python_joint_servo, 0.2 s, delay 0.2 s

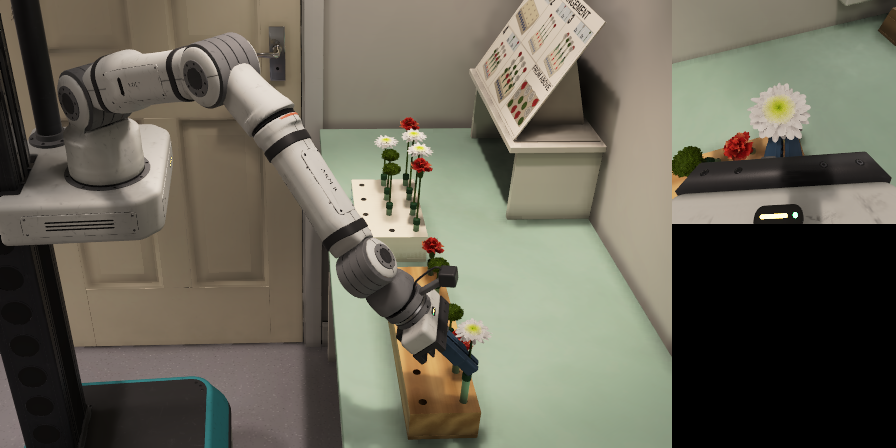R joints 49 63 69 -108 -24 84, 657 -555 933, 69 -20 -69, -27 -96 0, 3. Torso joints 582. Base. Camera 346 -1439 1750, 10 84 -53, 99 -11 2
arm.servo_j([0.857, 1.092, 1.198, -1.877, -0.428, 1.471])
arm.gripper.move(0.003)
torso.move(0.582)
base.move(0.000, 0.000, 0.000)

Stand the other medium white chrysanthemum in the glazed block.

arm.servo_j([0.860, 0.916, 1.391, -1.865, -0.432, 1.447])
arm.gripper.move(0.000)
